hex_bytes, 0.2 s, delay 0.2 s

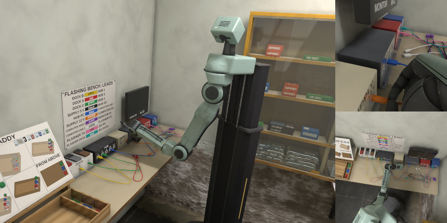R -213 785 1623, -42 87 24, 50 0 87, 0, tips 22 46 128, 25 65 130, 8 53 80, -13 50 71. Base. Camera 817, 2 31 95, 100 -7 0

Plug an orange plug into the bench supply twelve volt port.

800800800800800800F128008008008008008007F9804814800800800800800800
